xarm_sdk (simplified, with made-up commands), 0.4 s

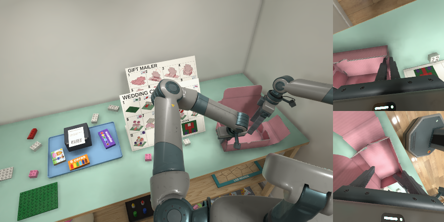R 654 -90 128, -9 30 -95, -94 29 18, 101. L 615 38 35, 35 10 -93, -28 96 0, 10. Base. Camera -167 222 987, 71 10 -70, 13 -99 -1
right.set_servo_cartesian([654.1, -90.1, 128.3, 169.1, 14.5, -110.1])
right.set_gripper_position(669)
left.set_servo_cartesian([615.0, 38.3, 35.4, 179.9, 21.4, -164.1])
left.set_gripper_position(68)
base.move(0.0, 0.0, 0.0)

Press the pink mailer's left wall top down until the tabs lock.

right.set_servo_cartesian([659.8, -34.4, 118.6, 154.1, 14.1, -140.9])
right.set_gripper_position(236)
left.set_servo_cartesian([614.7, 37.4, 32.0, 180.1, 21.1, -164.1])
left.set_gripper_position(60)
